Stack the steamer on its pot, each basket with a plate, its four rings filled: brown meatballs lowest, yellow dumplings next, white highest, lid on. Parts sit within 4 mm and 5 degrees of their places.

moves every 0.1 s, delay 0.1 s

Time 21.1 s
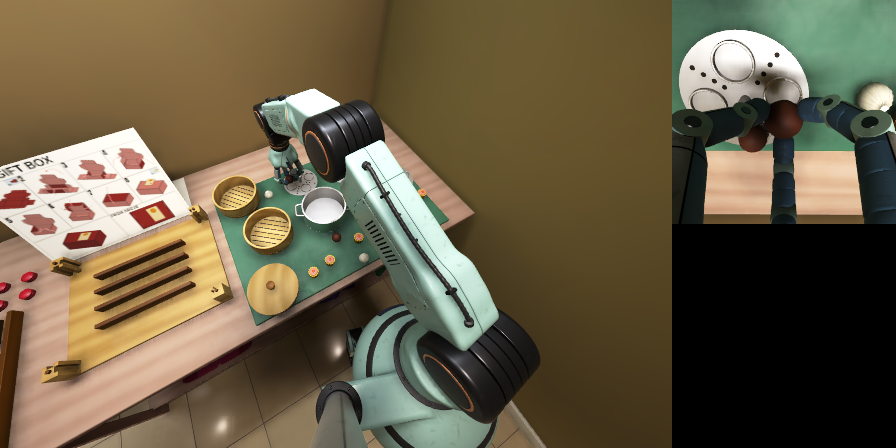C561 R458659387500600500400500503026t500479646i518510646m482510646e504563322

R501515500
R500517500499501500500
R500514500
R500508500500500500500
hold
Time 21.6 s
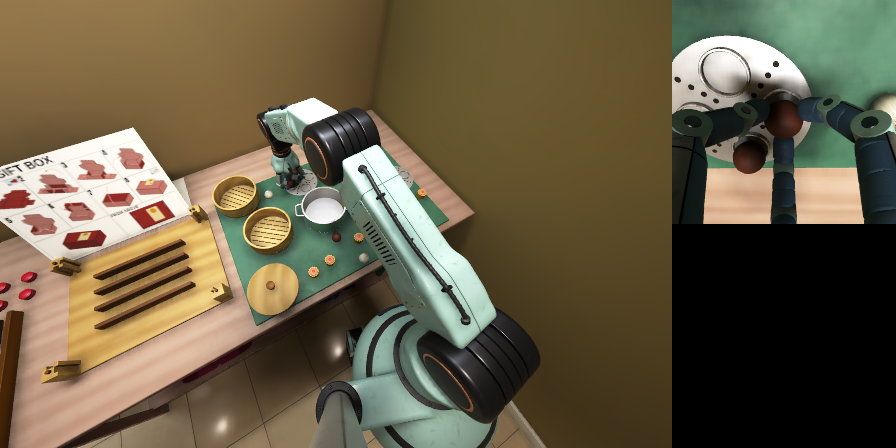C561 R458666387500600500400500503026t500479646i518510646m482510646e503567323

hold
hold
R500501500t500506498i493496497m507496497
Rt500502499i498499499m503499499
R500501500t500499500i501501500m499501500
R500500500t500497500i503501500m497502500
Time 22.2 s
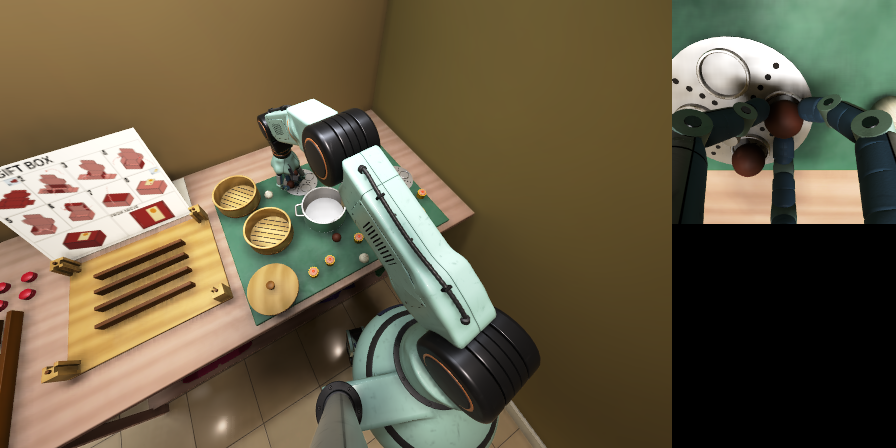C561 R458667387500600500400500503027t500478646i519510647m481511646e503567323

R500494500t500495500i504502500m496502500
R501487499t500488500i510506500m489506500
R505477494500497500500t500490500m491505500
R511470487500493500500t500494500i506504500m494504500
R518469477501488500500
